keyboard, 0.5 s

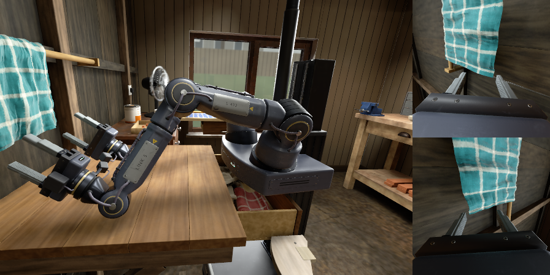R -420 156 602, -83 -56 -7, 56 -83 5, 70. L -398 170 399, -83 -56 -7, -56 83 -5, 70. Base. Camera 1156, 1 28 96, 100 -4 0

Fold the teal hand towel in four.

R> a64 r1 s7 j1 L> a63 s5 j1
